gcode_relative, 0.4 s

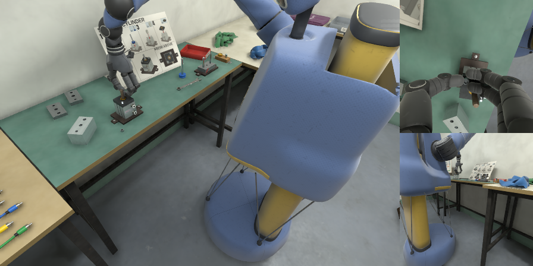R 631 214 892, 1 0 -100, -100 3 -1, 4, tips 0 -16 158, 15 8 160, -15 13 160. Base. Camera -19 752 1420, 33 -64 -69, -87 -49 4

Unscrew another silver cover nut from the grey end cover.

G91 G1 X4.0 Y0.9 Z0.2 A-0.1 B0.3 C31.4 S0.0
M100 (thumb) 0.0 10.8 -5.5
M100 (index) 0.0 -5.8 -4.6
M100 (middle) 0.0 -10.5 -4.9
